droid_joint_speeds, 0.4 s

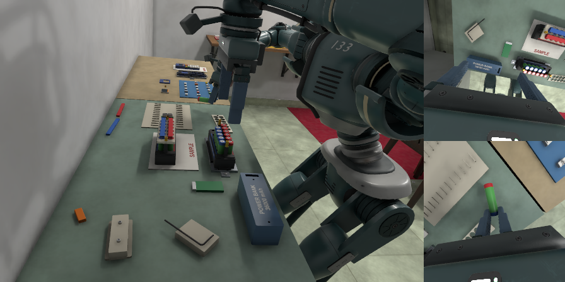R joints 95 95 -105 138 -113 79 -105, 318 -377 53, 23 -13 -97, -50 -87 0, 17. L joints 119 47 -95 114 -66 97 -112, 378 175 240, 0 0 -100, 0 -100 0, 110. Torso joints 323. Base. Camera 488 665 417, -16 -88 -46, -99 12 11

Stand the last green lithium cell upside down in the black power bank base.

[0.19, -0.95, 0.04, -0.66, 1.43, 0.33, 0.01, 0.91, 0.00, 0.00, 0.00, 0.00, 0.00, 0.00, 0.00, 0.00, 0.000, 0.000, 0.000, 0.000]
